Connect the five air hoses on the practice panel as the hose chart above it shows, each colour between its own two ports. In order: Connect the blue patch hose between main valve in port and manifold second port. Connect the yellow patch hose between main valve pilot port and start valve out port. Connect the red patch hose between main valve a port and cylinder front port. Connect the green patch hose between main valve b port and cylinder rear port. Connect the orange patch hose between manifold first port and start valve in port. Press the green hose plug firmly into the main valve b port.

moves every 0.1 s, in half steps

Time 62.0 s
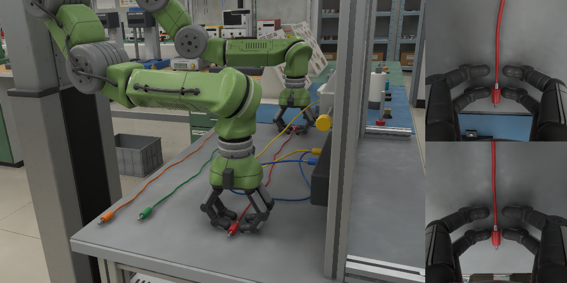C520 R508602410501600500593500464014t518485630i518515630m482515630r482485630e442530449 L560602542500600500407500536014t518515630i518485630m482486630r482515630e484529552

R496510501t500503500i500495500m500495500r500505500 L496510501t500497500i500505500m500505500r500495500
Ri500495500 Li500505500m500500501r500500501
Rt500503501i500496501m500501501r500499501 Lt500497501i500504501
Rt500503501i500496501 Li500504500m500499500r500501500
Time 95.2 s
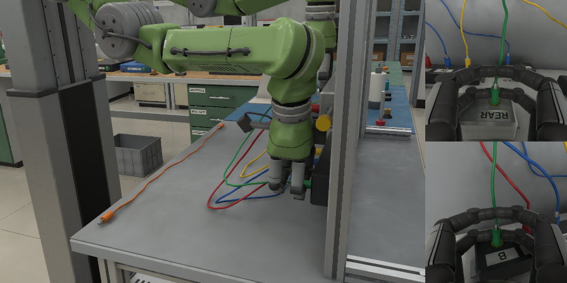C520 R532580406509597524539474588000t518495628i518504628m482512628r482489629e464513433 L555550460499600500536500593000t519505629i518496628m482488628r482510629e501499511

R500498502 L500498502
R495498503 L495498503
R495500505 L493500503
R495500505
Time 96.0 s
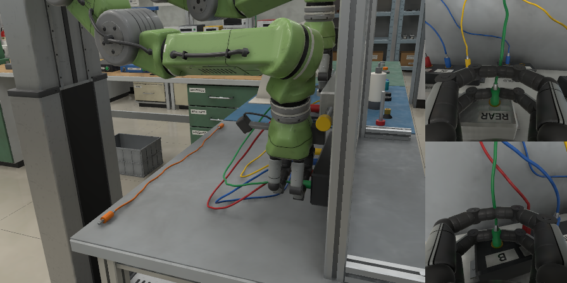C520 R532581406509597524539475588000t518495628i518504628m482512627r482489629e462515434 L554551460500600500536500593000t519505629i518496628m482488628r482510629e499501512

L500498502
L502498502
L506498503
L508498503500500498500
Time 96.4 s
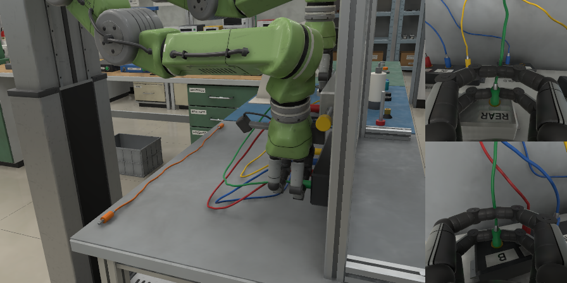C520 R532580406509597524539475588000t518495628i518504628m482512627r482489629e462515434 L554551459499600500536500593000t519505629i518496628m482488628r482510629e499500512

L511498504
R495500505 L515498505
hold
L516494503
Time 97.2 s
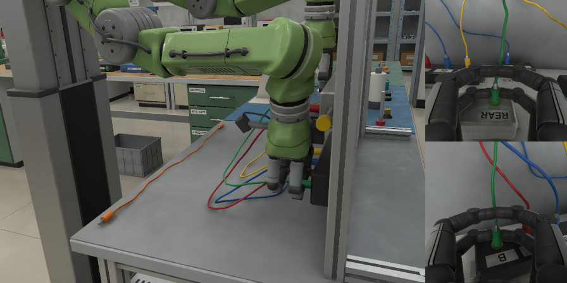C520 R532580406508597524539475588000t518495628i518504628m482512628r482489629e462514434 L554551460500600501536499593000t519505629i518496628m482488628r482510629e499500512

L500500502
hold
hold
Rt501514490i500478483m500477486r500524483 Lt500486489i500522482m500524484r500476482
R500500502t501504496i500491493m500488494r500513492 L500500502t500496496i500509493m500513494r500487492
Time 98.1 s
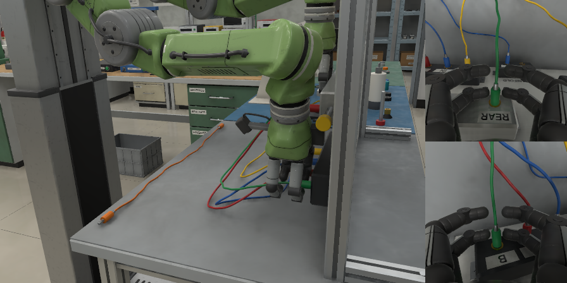C520 R532581406508597524539475588020t518481631i518517630m482518630r482482630e462515434 L555551459501600501536499593021t519519631i518482630m482482630r482518630e499500512

R500496502t500497500i500504501m500503501r500497501 Lt499502500i500496500m500497501r500503500
R497494504t500501500 L495494505m500500499
R489486504498502500500m500499500r500501500 L486484508i500501500m500501500r500499500
R476476508498506502500 L474474511500496500500t500499500i500501500r500499500
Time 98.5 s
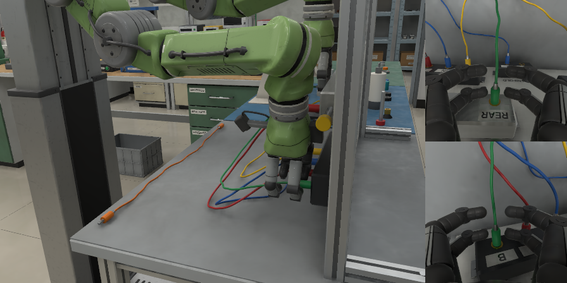C520 R532580406509597524540475588023t518481631i518520631m482520631r482480631e461516434 L554550460501600500536499593023t518519630i518480630m482480630r482520630e498500513

R459466513498514502500 L456466518500490500500
R448464517498520502500 L438464525500486500500
R438470525498526502500 L420470536500478500500
R437480531495532503500 L410482547500470500500
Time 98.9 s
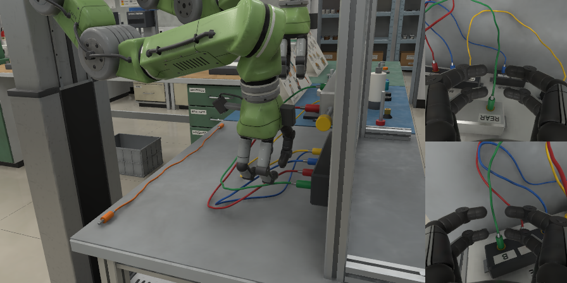C520 R522574409511597520551477583023t518481631i518519631m482519631r482481631e452522440 L543543464502600500526500596022t518519630i518481630m482481631r482519630e490503518

R438490529495536505500 L424502559502464502500
R443494524495536505500e472516519 L449518570502462502500e450502560
R446500517497536506500 L473534580502460502500e459504560
R449504513495536503500 L487542585502460502500e465520559
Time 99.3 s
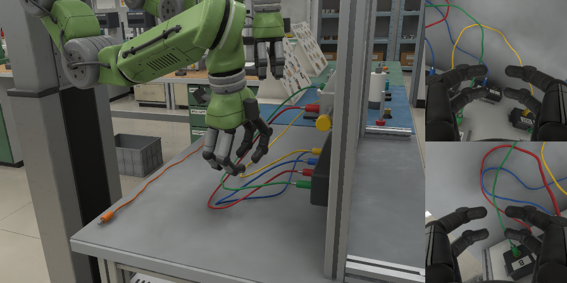C520 R509572414513598513573482566023t518481631i518519631m482519631r482481631e441527448 L531547480501600500497500600022t518519630i518481630m482481631r482519630e479506530

R450510507495538503500 L492546588502460502500e468532553
R453508502497538506500 L494542586500460502500
R453510500497536506500 L492542586500460500500
R453512500497536506500 L494542586502460500500
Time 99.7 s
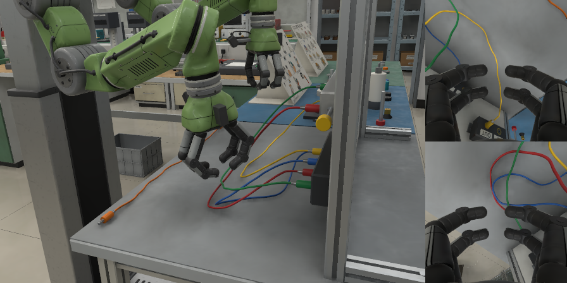C520 R501574414513599508587485547023t518481631i518519631m482519631r482481631e432531453 L530555495501600499473501596022t518519630i518481630m482481631r482519630e472513541

R456512498497536506500 L494544586502460500500
R456512494497536506500 L494544586502462500500
R456512494499536508500 L494544586502462500500
R456512496499536508500 L495542584500462500500
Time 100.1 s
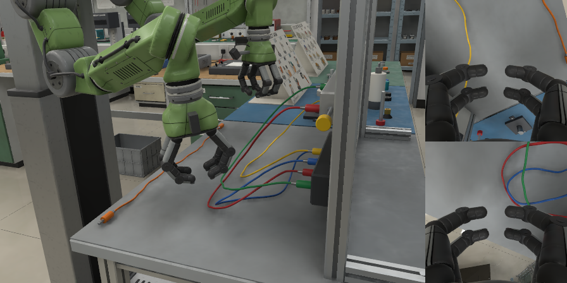C520 R491577413510600503597490521023t518481631i518519631m482519631r482481631e426533457 L529565514500600500444500583022t518519630i518481630m482481631r482519630e464519550

R456512496499536506500 L496542587500460500500
R454514496499536506500 L496542587500460500500
R456512494499536506500 L495542584502462500500
R456512494499536508500 L497540583502462498500
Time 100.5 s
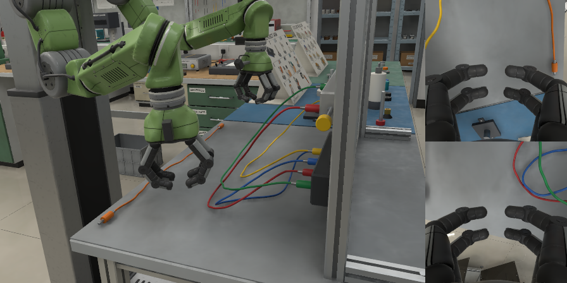C520 R483580412507600501600493498023t518481631i518519631m482519631r482481631e421534460 L529573530500600499426500567022t518519630i518481630m482481631r482519630e457524554

R457512492499538506500 L498536577502466498500
R456512494499536506500 L498532569500470500500
R459512492501534506500 L497530562502472500500
R465510494501530506500 L497528558502474498500
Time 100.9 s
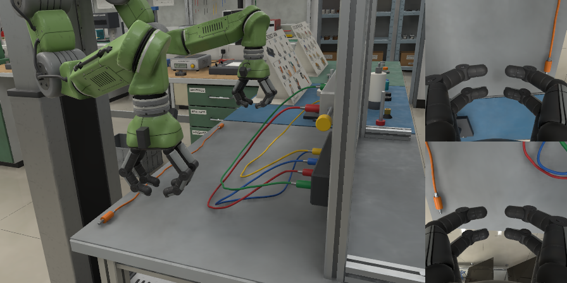C520 R473582410502600500596498470023t518481631i518519631m482519631r482481631e418534463 L529581546500600500411500546022t518519630i518481630m482481631r482519630e453526556

R472508495501522504500 L497522548502478498500
R480504498500514502500 L497516536500484500500
R488502500500508502500 L498508520500492500500
hold
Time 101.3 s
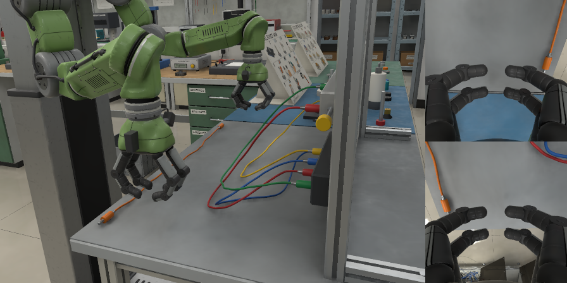C520 R470583409500600500592500461023t518481631i518519631m482519631r482481631e417535464 L529584552500600499407500538022t518519630i518481630m482481631r482519630e452527555

hold
hold
B496500500
B484500500
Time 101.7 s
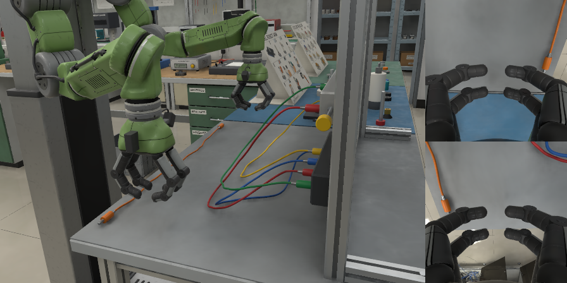C520 R470584410499600500592500461023t518481631i518519631m482519631r482481631e417535464 L528584552500600500407500538022t518519630i518481630m482481631r482519630e452527556

B468500500
L491496504500500498500 B454500500
B448500500
B450500500
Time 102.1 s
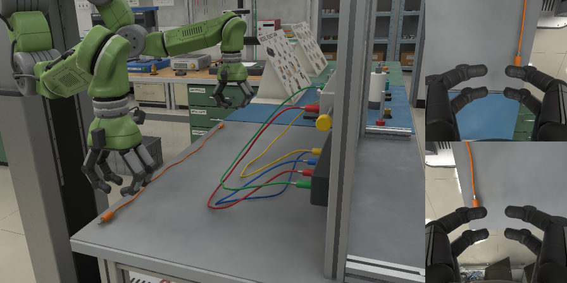C520 R451583417500600500592500461022t518481631i518519631m482519631r482481631e401535471 L510583560501600500407501538022t518519630i518481630m482481631r482519630e436527562

B461500500
B477500500
hold
hold
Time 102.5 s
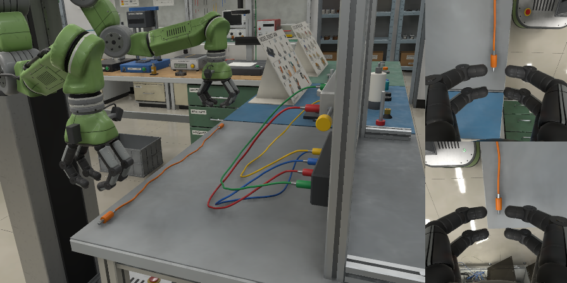C520 R444583420500600499592500462022t518481631i518519631m482519631r482481631e392535474 L503583563501600500407501538022t518519630i518481630m482481631r482519630e427527566

hold
hold
hold
hold
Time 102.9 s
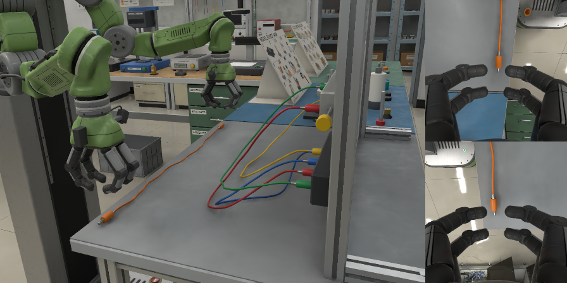C520 R445584420500600500592500461022t518481631i518519631m482519631r482481631e392535474 L504584562500600500407500538022t518519630i518481630m482481631r482519630e427527566

hold
hold
hold
hold
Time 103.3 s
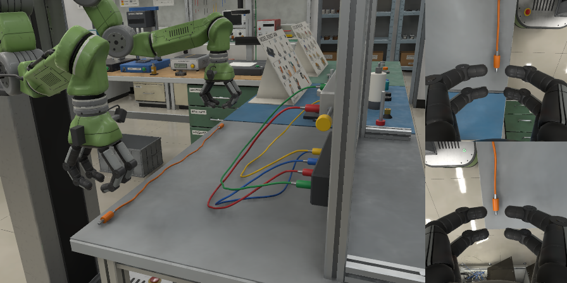C520 R445583420500600500592500462022t518481631i518519631m482519631r482481631e392535474 L504584562500600500407500538022t518519630i518481630m482481631r482519630e427527566

R503514507 L497514493
R503530515 L490530486
R506552523 L486550475
R509564526 L487562471
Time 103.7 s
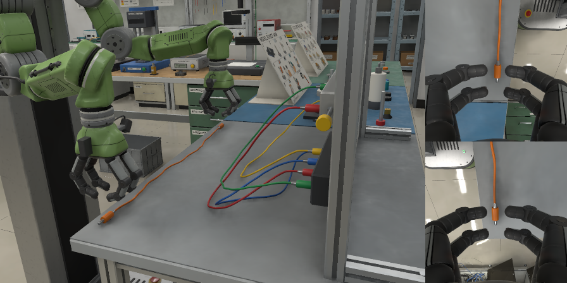C520 R446591423499600500592501461022t518481631i518519631m482519631r482481631e391535475 L502591559500600500407500538022t518519630i518481630m482481631r482519630e426529566

R509564520 L490564476
R506552511500498498500 L495554485
R501540504 L497540493
R500530502 L498530500
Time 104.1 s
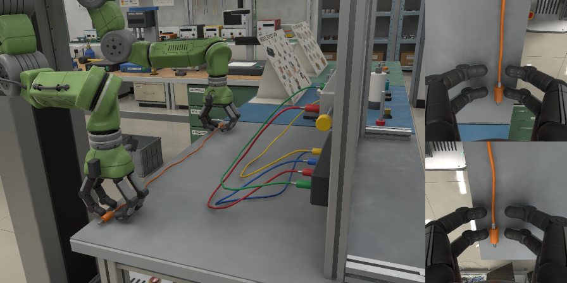C520 R448602425499600500593501462022t518481631i518519631m482519631r482481631e390536476 L502602556500600500407500538022t518519630i518481630m482481631r482519630e426531566

R498516502 L498516502
hold
hold
Li500500501
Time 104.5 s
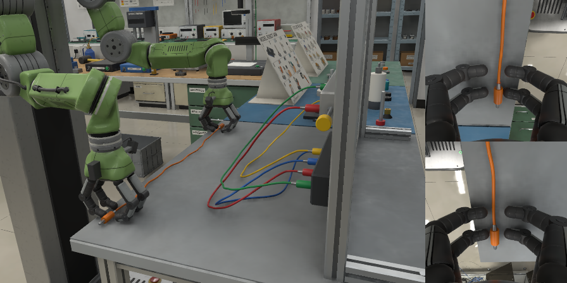C520 R448602425500600500593500462021t518482630i518519630m482519630r482482630e390536476 L502602556501600500407501538021t518518630i518481630m482481630r482519630e426531566

Rt500501500i500498500m500498500r500502500 Lt500499501i500502501m500502501r500498501
R498508502t500503500i500495500m500495500r500505500 L496508501t500497501i500504501m500504501r500496501
R498510502 Lt500496501
R498510502t500503501i500496501m500496501r500504501 L496510501i500505500m500505500r500496500
Rt500503501i500496501m500496501r500504501 Lt500497500i500505500m500505500r500496500
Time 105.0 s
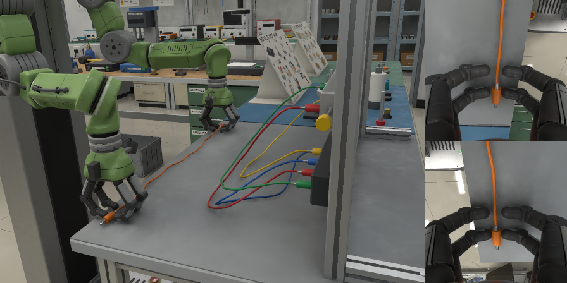C520 R448602425500600500593499462014t518485630i518514630m482515630r482486630e390536476 L502602556501600500407501538014t518514630i518485630m482485630r482515630e426531566

R498510502i500496501m500501501r500501501 Lt500498501r500496501
Rt500503501i500496501r500499501 Lt500498501i500504501m500499501r500501501
Rt500503501i500496501 L498510500t500497501i500504501
Rt500503501i500496501 Lt500497501i500504501
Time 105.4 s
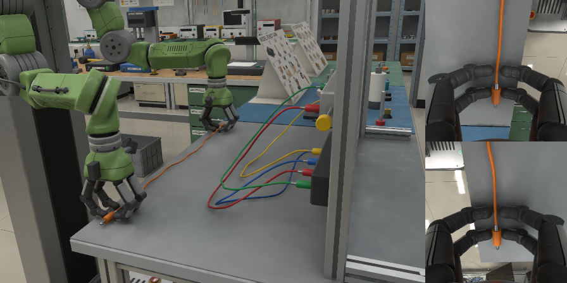C520 R447602425501600500593499462007t518488630i518511630m482514630r482487630e390536476 L502602556501600500407501538007t518512630i518489630m482487630r482514630e426531566

Rt500503501i500496501 Lt500497501i500504501
Rt500503501i500496501 Lt500497501i500504501
Rt500503501i500496501 Lt500497501i500504501
Rt500503501i500496501 Lt500497501i500505501
Rt500503501i500495501 Lt500499500i500502500
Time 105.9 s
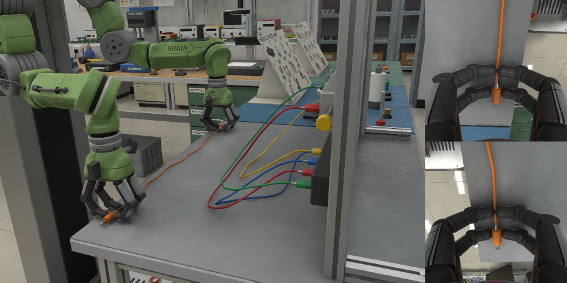C520 R448602425501600500593499462000t518492630i518507631m482515630r482486630e390536476 L502602556501600500407501538000t518508631i518493631m482486631r482515630e426531566

R498510502t500505496i500490494m500489495r500510495 L496510501502502502500t500494496i500511493m500511494r500489495
R495496503500498502500t500512491i500479485m500479487r500521487 L496500501502506502500t500487490i500521484m500522485r500478486
R497476504500494502500t500518485i500472476m500472479r500528479 L496486501502510502500t500482486i500527477m500528479r500472479
R504448509500486500500 L498464500500516500500r500474480
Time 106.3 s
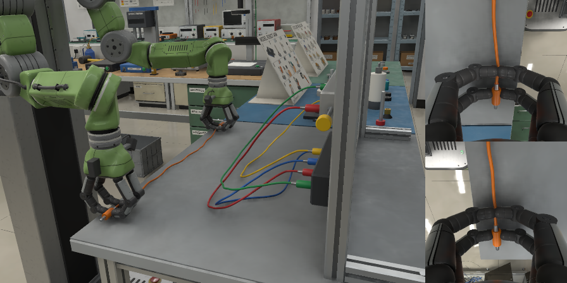C520 R448599425500600500594500465000t518494628i518504629m482512628r482489629e389536476 L501601556500600500409500542000t518506629i518496628m482489628r482512628e426531566

R510434522500480500500t500517487i500475478m500474481 L498448500500522500500i500525479m500526481r500474481
R522438549500472500500t500517488i500475479m500474482 L498444500500528500500
R536448572500464502500 L501446496500532500500
R546458582500460502500 L506450491500534500500
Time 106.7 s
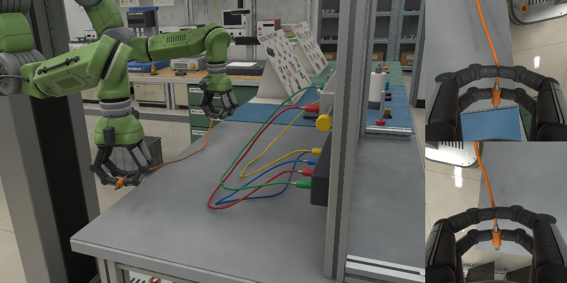C520 R453587436500600499599500486000t518494628i518504628m482511628r482489629e388535477 L502589555500600500420500560000t518506629i518496628m482489628r482512628e425529566

R546462582502462500500t501516488r500527481 L510456488500534500500
R543466575502466500500 L510460488500534500500
R539470566502468498500 L508462487500534502500
R534472559502472498500 L508464489500530502500
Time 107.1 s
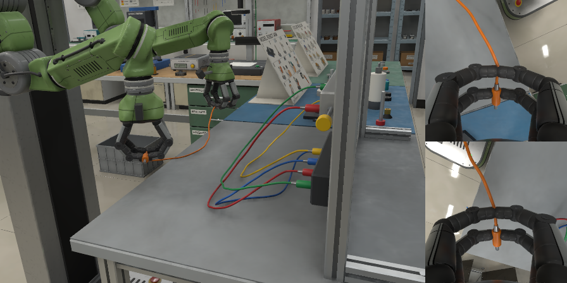C520 R462581450500600499600500510000t518494629i518504629m482512628r482489629e390534475 L504581552500600500437500577000t518506628i518496628m482489628r482512628e428527566

R529474554502474500500 L506468491500526500500
R524478545502478500500 L503476492500520500500
R518484536502484500500 L503484496500514500500
R511490520502492498500 L502490498500508500500
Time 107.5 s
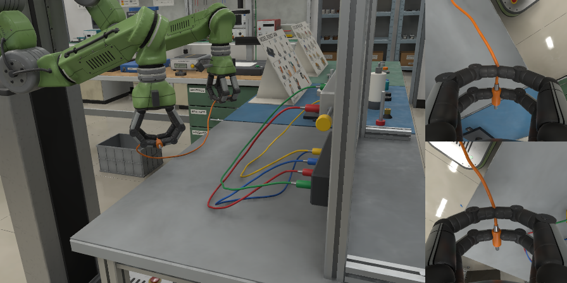C520 R467577459499600500597501523000t519494629i518504629m482512628r482489629e394534474 L505577551500600500447500585000t518506628i518496628m482489628r482512628e430525566

hold
hold
R496500499500500500500
hold
hold
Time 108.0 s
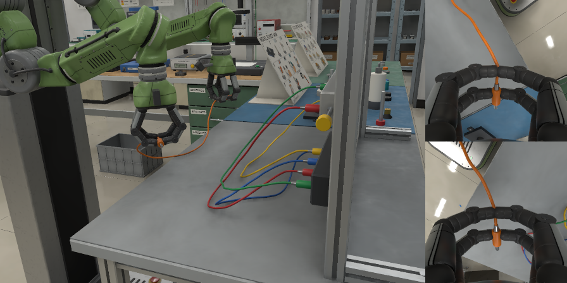C520 R467577459500600500597500523000t519494629i518504629m482512628r482489629e394534474 L505577551500600500448500585000t518506628i518496628m482489628r482512628e430525566

hold
L498500502
L496500501
hold
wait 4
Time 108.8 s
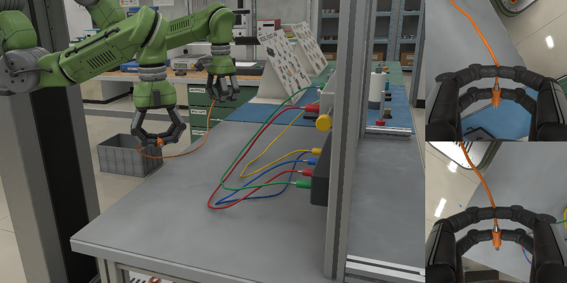C520 R467577459500600500597500523000t519494629i518504629m482512628r482489629e394534474 L505577551500600500448500585000t518506628i518496628m482489628r482512628e430525566

B502500500
B503500500
B505500500
B507500500
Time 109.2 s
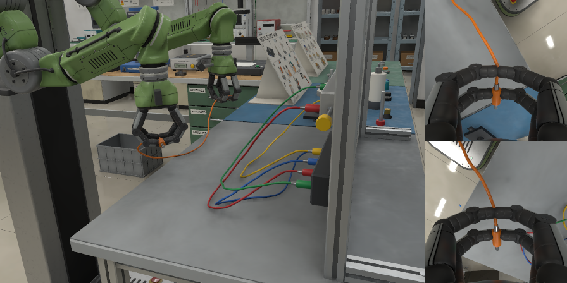C520 R468577459500600500597500523000t519494629i518504629m482512628r482489629e395534474 L506577551500600500448500585000t518506628i518496628m482489628r482512628e431525565

B509500500
B509500500
R498500500 B509500500
B510500500
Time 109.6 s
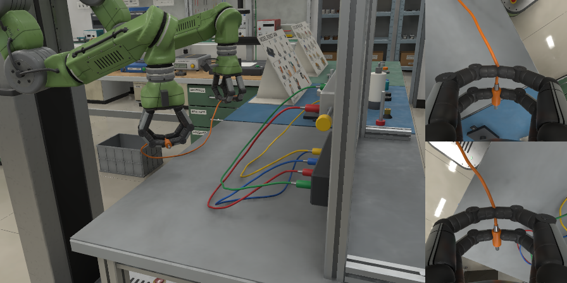C520 R472577457500600500597500523000t519494629i518504629m482512628r482489629e398534472 L510577549500600500448500585000t518506628i518496628m482489628r482512628e434525564

B511500500
B511500500
B511500500
B511500500
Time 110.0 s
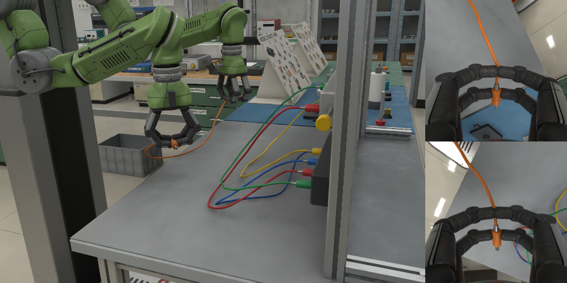C520 R476577455500600500597500523000t519494629i518504629m482512628r482489629e402534471 L514577548500600500448500585000t518506628i518496628m482489628r482512628e438525562

B510500500
B509500500
B508500500
B507500500
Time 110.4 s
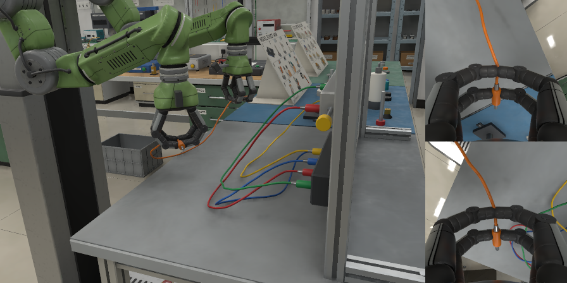C520 R479577454500600500597500523000t519494629i518504629m482512628r482489629e406534469 L517577546500600500448500585000t518506628i518496628m482489628r482512628e442525561

B505500500
B503500500
hold
B501500500
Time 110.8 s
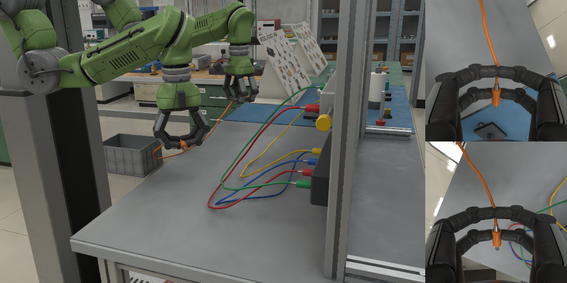C520 R480577453500600500597500523000t519494629i518504629m482512628r482489629e407534469 L518577546500600500448500585000t518506628i518496628m482489628r482512628e443525560

B502500500
B503500500
B505500500
B506500500
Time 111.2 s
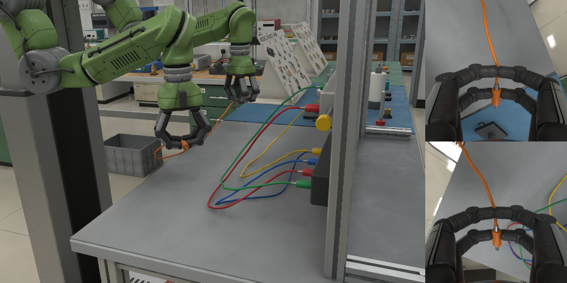C520 R481577453500600500597500523000t519494629i518504629m482512628r482489629e408534468 L519577545500600500448500585000t518506628i518496628m482489628r482512628e444525560

B508500500
B509500500
B510500501
B510500501
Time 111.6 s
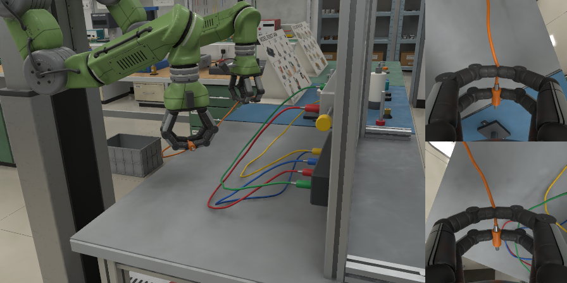C520 R485577452500600500597500524000t519494629i518504629m482512628r482489629e412534467 L523577544500600500448500585000t518506628i518496628m482489628r482512628e448525558

B511500500
B511500500
B511500500
B510500500
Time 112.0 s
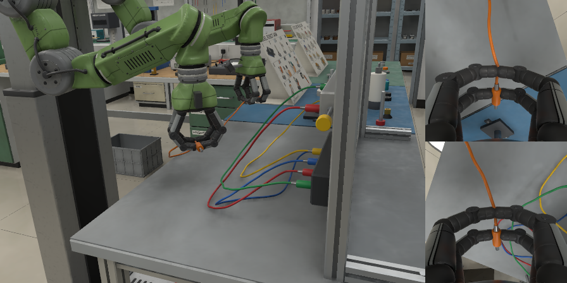C520 R489577450500600500597500524000t519494629i518504629m482512628r482489629e416534465 L527577542500600500448500585000t518506628i518496628m482489628r482512628e452525557

B510500500
B509500500
B507500500
B506500500
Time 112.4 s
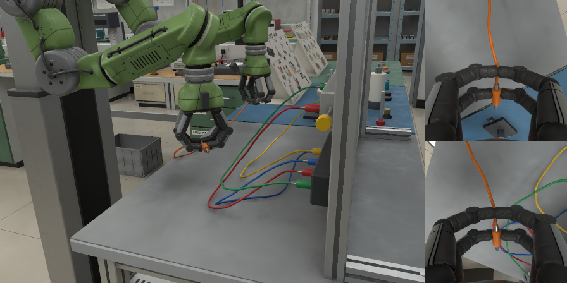C520 R492577449500600500597500524000t519494629i518504629m482512628r482489629e419534464 L530577541500600500448500585000t518506628i518496628m482489628r482512628e455525555

B504500500
B503500500
hold
B501500500
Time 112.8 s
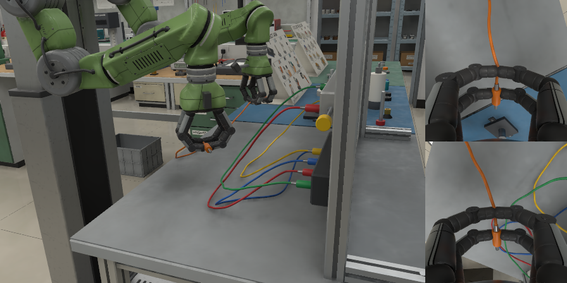C520 R493577448500600500597500524000t519494629i518504629m482512628r482489629e420534463 L531577541500600500448500585000t518506628i518496628m482489628r482512628e456525555

B502500500
B504500500
B506500500
B507500500
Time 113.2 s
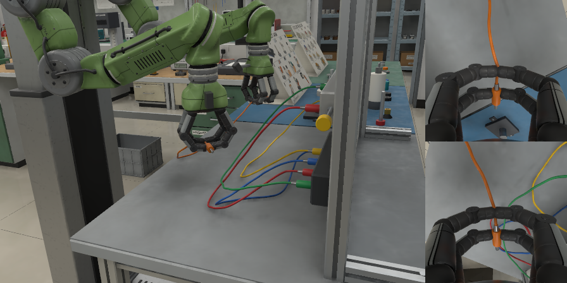C520 R495577448500600500597500524000t519494629i518504629m482512628r482489629e422534463 L533577540500600500448500585000t518506628i518496628m482489628r482512628e457525554

B509500500
B510500500
B510500500
B510500500
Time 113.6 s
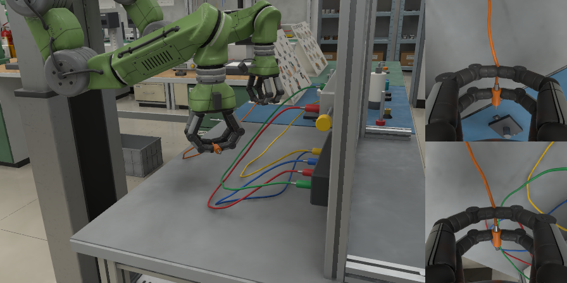C520 R499577446500600500597500524000t519494629i518504629m482512628r482489629e425534461 L536577538500600500448500585000t518506628i518496628m482489628r482512628e461525553

B511500500
B511500500
B510500500
B510500500
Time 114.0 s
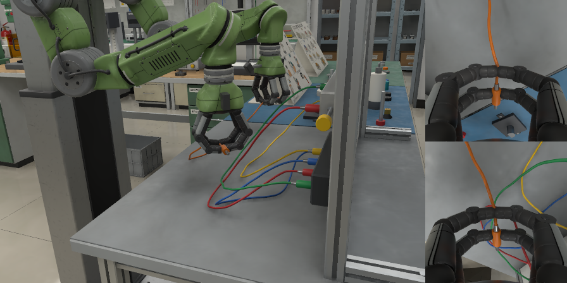C520 R503577444500600500597500524000t519494629i518504629m482512628r482489629e429534460 L540577537500600500448500585000t518506628i518496628m482489628r482512628e465525551

B509500500
B508500500
B506500500
B505500500
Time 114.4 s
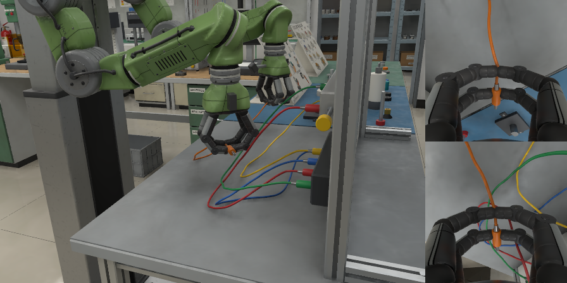C520 R505577443500600500597500524000t519494629i518504629m482512628r482489629e432534458 L543577536500600500448500585000t518506628i518496628m482489628r482512628e468525550

B504500500
hold
B502500500
B503500500
